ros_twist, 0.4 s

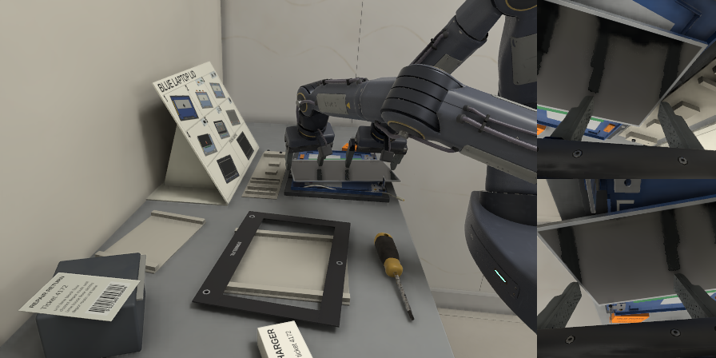R 351 -337 38, 8 -56 -82, 100 7 4, 108. L 524 -319 39, 9 -51 -86, 96 29 -7, 75. Base. Camera 528 688 396, 8 -92 -37, -100 -9 1

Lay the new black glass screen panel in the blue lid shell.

right_twist: {linear: {x: -0.013, y: -0.004, z: 0.033}, angular: {x: 0.00, y: 0.00, z: 0.01}}
right_gripper: {position: 0.108}
left_twist: {linear: {x: 0.009, y: 0.002, z: 0.028}, angular: {x: 0.00, y: 0.00, z: 0.00}}
left_gripper: {position: 0.075}
cmd_vel: {linear: {x: 0.000, y: 0.000}, angular: {z: 0.000}}
